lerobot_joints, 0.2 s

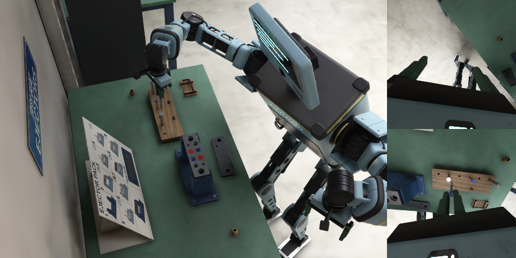R joints 147 78 -98 110 102 -106 38, 422 -433 210, 0 0 -100, -7 -100 0, 11. L joints 144 72 -82 115 -68 115 -121, 387 372 278, -1 0 -100, 17 -99 0, 110. Torso joints 376. Base. Camera 1078 646 1510, -38 -51 -77, -79 62 -1
{"right_j1.pos": 146.6, "right_j2.pos": 77.5, "right_j3.pos": -97.8, "right_j4.pos": 110.0, "right_j5.pos": 101.9, "right_j6.pos": -105.8, "right_j7.pos": 37.5, "right_grip.pos": 10, "left_j1.pos": 144.4, "left_j2.pos": 71.8, "left_j3.pos": -81.9, "left_j4.pos": 114.9, "left_j5.pos": -67.5, "left_j6.pos": 115.4, "left_j7.pos": -121.5, "left_grip.pos": 100, "t1.pos": 375.6, "forward.pos": 0.0, "left.pos": 0.0, "turn_left.pos": 0.0}

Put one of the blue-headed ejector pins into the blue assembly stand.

{"right_j1.pos": 149.0, "right_j2.pos": 70.8, "right_j3.pos": -98.0, "right_j4.pos": 110.2, "right_j5.pos": 106.1, "right_j6.pos": -105.5, "right_j7.pos": 44.7, "right_grip.pos": 0, "left_j1.pos": 144.5, "left_j2.pos": 71.8, "left_j3.pos": -81.8, "left_j4.pos": 114.9, "left_j5.pos": -67.4, "left_j6.pos": 115.5, "left_j7.pos": -121.5, "left_grip.pos": 100, "t1.pos": 374.6, "forward.pos": 0.0, "left.pos": 0.0, "turn_left.pos": 0.0}
